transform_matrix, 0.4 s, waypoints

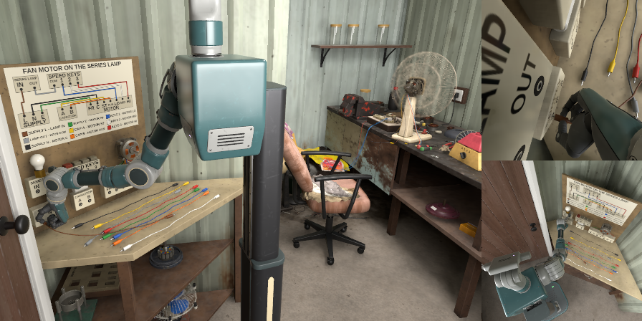R 567 -487 856, 78 -5 -62, -59 -38 -71, 0, tips 15 37 105, 18 57 108, 6 45 63, -10 43 56, -22 41 51. Base. Camera 249 788 1520, -32 -88 -35, -94 34 0
matrix: 0.200 -0.590 0.782 0.567 -0.926 -0.375 -0.046 -0.487 0.321 -0.715 -0.622 0.856; gripper: 0.000; thumb: 0.015 0.037 0.105; index: 0.018 0.057 0.108; middle: 0.006 0.045 0.063; ring: -0.010 0.043 0.056; little: -0.022 0.041 0.051
base: 0.000 0.000 0.000

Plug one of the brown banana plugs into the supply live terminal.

matrix: 0.203 -0.589 0.782 0.575 -0.926 -0.376 -0.043 -0.497 0.319 -0.716 -0.621 0.864; thumb: 0.021 0.062 0.088; index: 0.024 0.032 0.088; middle: 0.006 0.045 0.062; little: -0.021 0.041 0.051
base: 0.000 0.000 -0.001
